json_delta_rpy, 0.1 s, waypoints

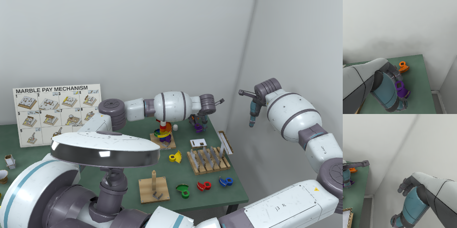R 889 -307 229, -1 0 -100, 100 0 -1, 73, tips 22 11 153, 34 105 154, 9 105 155. L 941 -40 46, 12 -20 -97, -52 -85 11, 55, tips 21 -20 154, 33 -95 155, 9 -96 155. Base. Camera -194 -293 979, 75 28 -60, 38 -92 5

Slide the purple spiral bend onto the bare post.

{"right": {"position": {"x": 0.3, "y": 0.2, "z": 0.0}, "rotation": {"roll": -0.2, "pitch": 0.1, "yaw": -0.5}, "thumb": {"thumb_x": -0.7, "thumb_y": 0.0, "thumb_z": -0.2}, "middle": {"middle_x": 0.0, "middle_y": 0.2, "middle_z": 0.0}}, "left": {"position": {"x": 0.3, "y": -1.0, "z": 25.0}, "rotation": {"roll": -0.2, "pitch": 0.1, "yaw": 0.0}, "grip": 0.34, "thumb": {"thumb_x": 0.3, "thumb_y": -11.9, "thumb_z": -1.1}, "index": {"index_x": -0.7, "index_y": 6.5, "index_z": -0.8}, "middle": {"middle_x": 0.0, "middle_y": 6.6, "middle_z": -1.2}}, "base": {"forward": 0.0, "left": 0.1, "turn_left": 0.0}}
